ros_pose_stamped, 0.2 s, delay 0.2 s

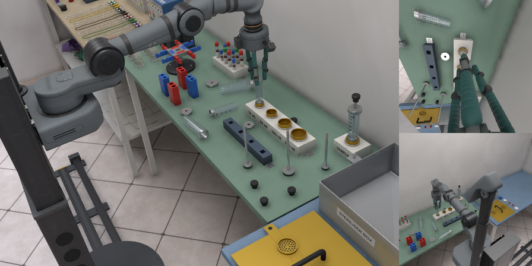R 744 -43 166, 2 0 -100, 68 73 1, 36. Base. Camera -51 -1293 1069, 31 73 -60, 87 -48 -13
pose: {position: {x: 0.7437, y: -0.0429, z: 0.1658}, orientation: {x: 0.366, y: 0.931, z: 0.003, w: 0.010}}
gripper: {position: 0.0360}
base: {forward: 0.0000, left: 0.0000, turn_left: 0.000}

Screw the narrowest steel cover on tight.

pose: {position: {x: 0.7432, y: -0.0437, z: 0.1657}, orientation: {x: 0.367, y: 0.930, z: 0.003, w: 0.010}}
gripper: {position: 0.0257}
